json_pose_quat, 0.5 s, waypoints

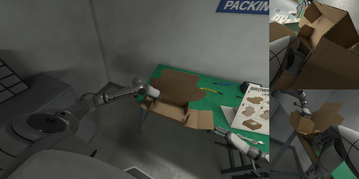R 558 -313 810, 26 57 -78, 33 70 63, 75, tips 11 5 134, 25 96 135, 7 96 135, -11 97 131. L 662 116 855, 45 -8 -89, -1 100 -10, 0, tips 17 -41 133, 25 -55 134, 7 -53 135, -11 -53 130. Base. Head 27 45. Camera 127 35 1472, 63 32 -71, 45 -89 0
{"right": {"position": [0.558, -0.313, 0.810], "rotation": [0.070, 0.206, 0.920, 0.325], "gripper": 0.075, "thumb": [0.011, 0.005, 0.134], "index": [0.025, 0.096, 0.135], "middle": [0.007, 0.096, 0.135], "ring": [-0.011, 0.097, 0.131]}, "left": {"position": [0.662, 0.116, 0.855], "rotation": [0.231, -0.016, 0.972, -0.046], "gripper": 0.000, "thumb": [0.017, -0.041, 0.133], "index": [0.025, -0.055, 0.134], "middle": [0.007, -0.053, 0.135], "ring": [-0.011, -0.053, 0.130]}, "base": [0.000, 0.000, 0.000], "head": [0.469, 0.781]}

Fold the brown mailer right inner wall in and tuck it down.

{"right": {"position": [0.552, -0.240, 0.885], "rotation": [0.093, 0.316, 0.906, 0.267], "thumb": [0.011, 0.006, 0.134], "middle": [0.007, 0.097, 0.135]}, "left": {"position": [0.661, 0.116, 0.853], "rotation": [0.230, -0.016, 0.972, -0.047], "thumb": [0.008, -0.071, 0.119], "index": [0.020, -0.037, 0.125], "middle": [0.005, -0.040, 0.127], "ring": [-0.011, -0.050, 0.129]}}
